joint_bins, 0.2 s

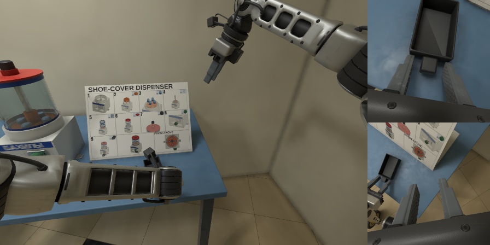R joints 114 48 -93 62 -75 86 -17, 586 -337 332, 36 23 -90, 54 -84 0, 30. L joints 88 -12 -120 76 -132 65 106, 513 -116 26, 68 -4 -73, -5 -100 0, 42. Torso joints 300. Base. Head -24 30. Camera 123 -36 478, 79 -35 -50, -40 -91 0

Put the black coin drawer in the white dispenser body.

128 128 128 128 128 128 128 69 125 129 129 127 126 129 127 98 128 128 128 128 128 128
